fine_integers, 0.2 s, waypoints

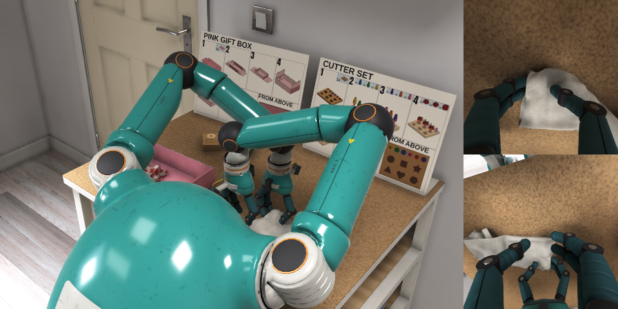R 328 68 79, 11 -3 -99, 22 98 0, 32, tips 0 -25 145, 12 24 146, -12 24 147. L 446 43 16, -1 0 -100, -18 -98 0, 36, tips 0 23 143, 12 -27 145, -12 -34 146. Base. Camera -496 -550 897, 67 53 -53, 62 -78 0
32776,6818,7944,3324,30099,-195,3180,0,-2519,14538,1152,2355,14638,-1151,2386,14664,44584,4253,1644,31265,-2762,-101,3650,0,2337,14339,1151,-2654,14550,-1152,-3391,14631,0,0,0

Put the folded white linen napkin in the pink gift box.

32804,6784,7936,3325,30102,-191,3196,0,-2530,14535,1152,2366,14632,-1151,2356,14655,44491,3749,1345,31154,-2767,-129,1091,0,1137,14039,1151,-1554,14350,-1152,-1491,14331,-2,-12,-1
